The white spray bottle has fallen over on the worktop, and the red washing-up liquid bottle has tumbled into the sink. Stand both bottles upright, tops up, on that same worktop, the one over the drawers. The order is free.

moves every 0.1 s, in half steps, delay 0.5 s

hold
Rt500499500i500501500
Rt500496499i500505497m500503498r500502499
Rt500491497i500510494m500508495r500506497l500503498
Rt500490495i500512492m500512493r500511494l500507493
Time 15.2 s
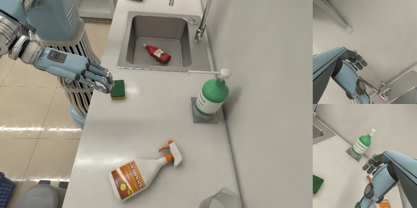C559 R454614336500600500600500497108t516523626i525655627m507655627r489656622l472656603e358614341 L531570447500600501400500503108t516477626i525345627m506345627r489344622l472344603e471557513

Rt500491495i500510494m500512493r500512492l500509490
Rt500495496i500505496r500509494l500509490
Rt500497497
hold
Rt500503501i500499501m500498501r500498501l500499502
R505502493498504500500i500495504m500494504r500495503l500496505
R515504480498512500500r500495503l500497504
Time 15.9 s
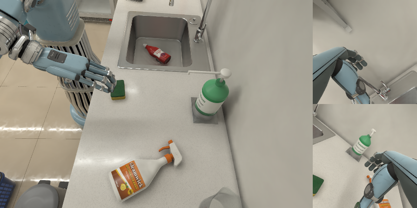C559 R454614336500600500600500497108t516512622i525668619m507667620r488667616l472662597e358614341 L531570447500600501400500503108t516477626i525345627m506345627r489344622l472344603e471557513

R527508468496520501500i500499500m500499500
R535512457494528501500t500506503i500497501m500499500 L500500502
R540514449494532501500t500501501m500498501
R543514444492532501500t500503501i500495503m500496502
R543514444492534501500t500497498i500501500m500500501
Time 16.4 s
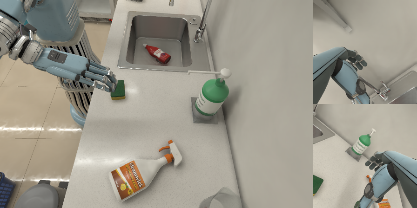C559 R455614335500600500600500496108t516512620i525668619m507668620r488669615l472665594e358614341 L531570447500600501400500503108t516477626i525345627m506345627r489344622l472344603e471557513

R543516444492534501500t500498499m500501500
R543516444492534501500m500502499
R545514444492534501500
R545514444492534501500
R545516442492534501500
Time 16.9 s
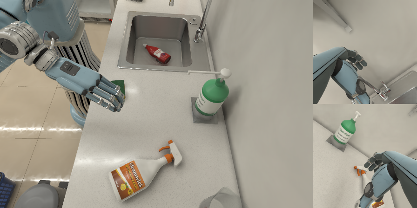C559 R464618323498600495596501471108t516515622i525663622m507663622r488666616l472662596e365610337 L531570447500600501400500503108t516477626i525345627m506345627r489344622l472344603e471557513

R545516442492534501500
R543516444490534500500
R543516444490534500500
R543518444492534501500
R543520444492534501500
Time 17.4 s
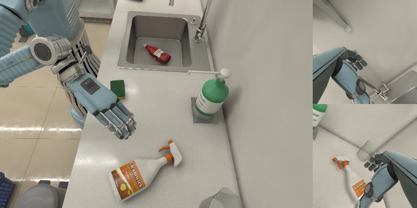C559 R476622307493599491581500442108t516514621i525665622m507665622r488666616l472662596e377603332 L531570447500600501400500503108t516477626i525345627m506345627r489344622l472344603e471557513

R542526448492534501500
R537534453494524501500
R532544460496510499500
R523548471
R512546486
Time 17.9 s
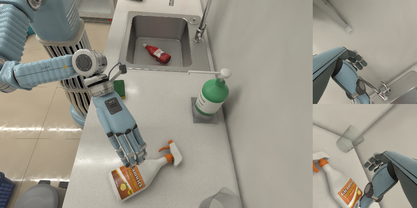C559 R488627290487598487558497419108t516514621i525665622m507665622r488666616l472662596e397599330 L531570447500600501400500503108t516477626i525345627m506345627r489344622l472344603e471557513

R505532497
R500514500
hold
hold
R500502500t500501501i500499501m500499501r500499501l500499501
